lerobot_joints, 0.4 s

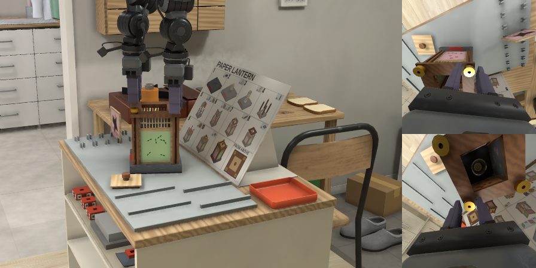R joints 90 2 -133 91 -47 -1 -150, 411 -32 958, 0 0 -100, 52 86 0, 35. L joints 66 29 -102 106 -72 -27 135, 345 109 959, 0 0 -100, 51 86 0, 35. Torso joints 778. Base. Camera -182 -1397 1362, 42 85 -31, 90 -44 2
{"right_j1.pos": 89.8, "right_j2.pos": 2.4, "right_j3.pos": -133.0, "right_j4.pos": 91.3, "right_j5.pos": -47.1, "right_j6.pos": -1.3, "right_j7.pos": -150.4, "right_grip.pos": 37, "left_j1.pos": 66.1, "left_j2.pos": 28.5, "left_j3.pos": -102.5, "left_j4.pos": 106.3, "left_j5.pos": -72.3, "left_j6.pos": -27.0, "left_j7.pos": 135.0, "left_grip.pos": 37, "t1.pos": 778.3, "forward.pos": 0.0, "left.pos": 0.0, "turn_left.pos": 0.0}

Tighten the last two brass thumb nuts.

{"right_j1.pos": 90.6, "right_j2.pos": 1.7, "right_j3.pos": -134.3, "right_j4.pos": 91.6, "right_j5.pos": -45.7, "right_j6.pos": -0.7, "right_j7.pos": -156.5, "right_grip.pos": 0, "left_j1.pos": 66.0, "left_j2.pos": 28.5, "left_j3.pos": -102.5, "left_j4.pos": 106.1, "left_j5.pos": -72.3, "left_j6.pos": -27.0, "left_j7.pos": 141.7, "left_grip.pos": 2, "t1.pos": 778.8, "forward.pos": -0.1, "left.pos": 0.1, "turn_left.pos": 0.0}
